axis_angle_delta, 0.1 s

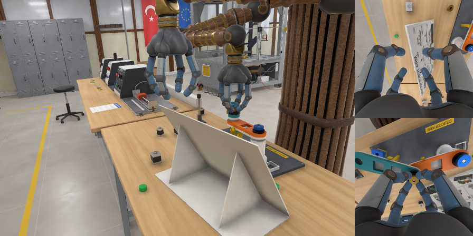R 416 121 188, -1 0 -100, 81 58 -1, 22, tips 0 -21 179, 21 -1 178, 0 21 179, -20 0 179. L 714 286 328, 0 0 -100, -61 -79 0, 70, tips 0 45 179, 45 0 179, 0 -45 178, -45 0 179. Base. Camera 890 993 491, -24 -91 -33, -96 27 -6

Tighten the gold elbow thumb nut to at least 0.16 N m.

right position: 0.1 0.0 0.0; rotation: 0.00 -0.02 -1.00 24.3; gripper: 0.8; thumb: 0.0 0.7 -0.4; index: -1.1 0.0 -0.6; middle: -0.1 -1.2 -0.6; ring: 1.3 -0.1 -0.6
left position: 0.0 0.0 0.0; gripper: 7.0; thumb: 0.0 0.0 -0.1; index: 0.0 0.0 0.0; middle: 0.0 0.0 0.0; ring: 0.0 0.0 0.0
base: 0.0 0.0 0.0
